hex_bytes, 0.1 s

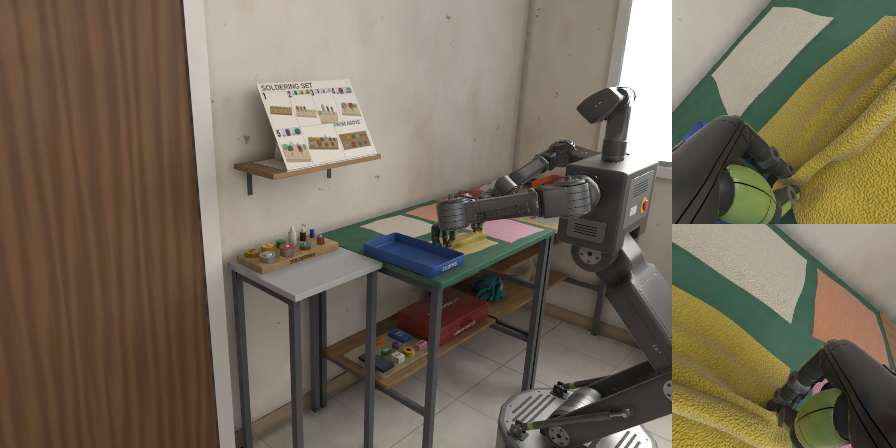R 552 673 1993, 0 100 1, -56 -1 83, 0, tips 11 48 120, 22 50 125, 4 60 123, -12 50 122, -28 84 110. L 403 696 1855, -2 100 1, 48 2 -88, 0, tips 16 -40 123, 21 -53 126, 4 -53 122, -13 -47 122, -28 -49 109. Base. Camera 711, 0 31 95, 100 0 0

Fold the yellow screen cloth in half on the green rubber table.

8007FC7F2800800800FFF800800800800800800800800800800800800800800800800800800800800800FFF800800800800800800800800800800800800800800800800800800
